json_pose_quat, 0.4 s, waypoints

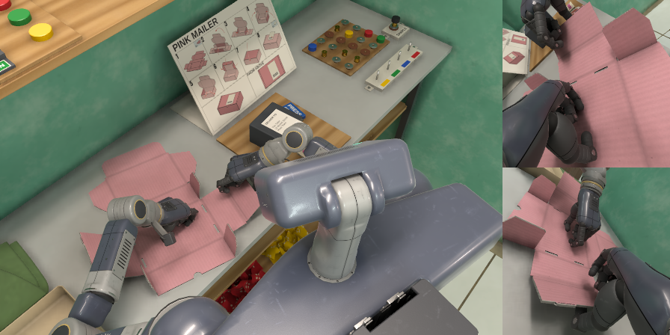R 483 -132 42, 10 21 -97, 42 87 24, 27, tips 17 18 107, 16 75 108, 6 44 74, -10 41 66, -22 39 59. L 493 42 -4, 2 1 -100, -19 98 0, 21, tips 12 -21 105, 17 -71 105, 6 -44 73, -10 -41 65, -21 -39 59. Base. Camera -184 289 1117, 52 -36 -78, -58 -81 -1
{"right": {"position": [0.483, -0.132, 0.042], "rotation": [0.025, 0.222, 0.968, 0.117], "gripper": 0.027, "thumb": [0.017, 0.018, 0.107], "index": [0.016, 0.075, 0.108], "middle": [0.006, 0.044, 0.074], "ring": [-0.010, 0.041, 0.066], "little": [-0.022, 0.039, 0.059]}, "left": {"position": [0.493, 0.042, -0.004], "rotation": [0.008, -0.098, 0.995, 0.002], "gripper": 0.021, "thumb": [0.012, -0.021, 0.105], "index": [0.017, -0.071, 0.105], "middle": [0.006, -0.044, 0.073], "ring": [-0.010, -0.041, 0.065], "little": [-0.021, -0.039, 0.059]}, "base": [0.000, 0.000, 0.000]}

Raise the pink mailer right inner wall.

{"right": {"position": [0.487, -0.101, 0.085], "rotation": [0.035, 0.220, 0.962, 0.161], "gripper": 0.026, "thumb": [0.016, 0.018, 0.107], "index": [0.017, 0.075, 0.108], "little": [-0.021, 0.039, 0.059]}, "left": {"position": [0.489, 0.040, -0.020], "rotation": [0.001, -0.096, 0.995, -0.001], "gripper": 0.025, "thumb": [0.016, -0.019, 0.106], "index": [0.016, -0.075, 0.108], "middle": [0.006, -0.044, 0.074]}}
